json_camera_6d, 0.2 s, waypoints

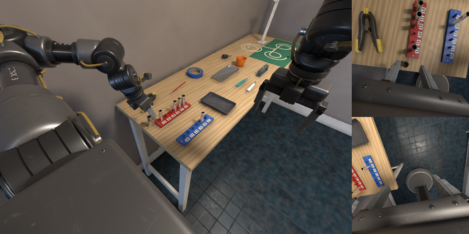R 279 -2 430, 0 70 71, 72 50 -49, 110. L -116 -25 680, 26 49 83, 67 53 -53, 50. Camera 572, 0 -70 -71
{"right": {"position": [0.279, -0.002, 0.430], "rotation": [0.697, -0.509, 0.504, 0.717, 0.496, -0.490], "gripper": 0.110}, "left": {"position": [-0.116, -0.025, 0.680], "rotation": [0.696, -0.692, 0.193, 0.669, 0.526, -0.525], "gripper": 0.050}}

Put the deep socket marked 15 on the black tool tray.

{"right": {"position": [0.279, -0.001, 0.430], "rotation": [0.697, -0.510, 0.504, 0.717, 0.496, -0.490], "gripper": 0.110}, "left": {"position": [-0.134, -0.023, 0.681], "rotation": [0.694, -0.692, 0.201, 0.675, 0.526, -0.517], "gripper": 0.050}}
